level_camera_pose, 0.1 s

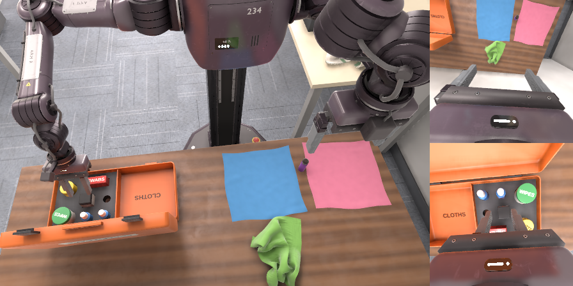R -422 821 317, 5 93 -37, -99 0 -13, 43. L 222 447 262, 0 100 0, 99 0 12, 110. Base. Camera 939, -1 86 51, 100 2 0
R395705329505593463401500487043 L556612315500600500599500512110 B500500500

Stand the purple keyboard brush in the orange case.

R402703330505593465401500484043
